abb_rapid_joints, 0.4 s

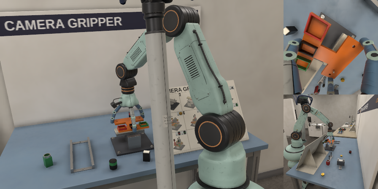R joints -26 15 108 -6 49 30, 392 195 112, 0 0 -100, 100 0 0, 142, tips 0 -84 144, 76 43 143, -76 43 143. Torso joints 242. Base. Camera -625 420 574, 92 -26 -30, -29 -96 -4
MoveAbsJ [-26.2,14.9,108.1,-5.9,48.7,29.7], vmax, fine, tool0;
g_MoveTo 142.1;
Set_thumb [0.0,-84.3,144.0];
Set_index [75.5,42.8,143.1];
Set_middle [-76.0,43.2,142.7];
Set_torso [241.5];
Set_base [0.0,0.0,0.0];

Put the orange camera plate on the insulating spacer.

MoveAbsJ [-26.1,15.3,108.2,-6.1,48.3,29.8], vmax, fine, tool0;
g_MoveTo 141.5;
Set_thumb [0.0,-70.2,148.0];
Set_index [53.6,34.1,150.1];
Set_middle [-53.9,35.2,149.7];
Set_base [0.0,0.1,0.0];
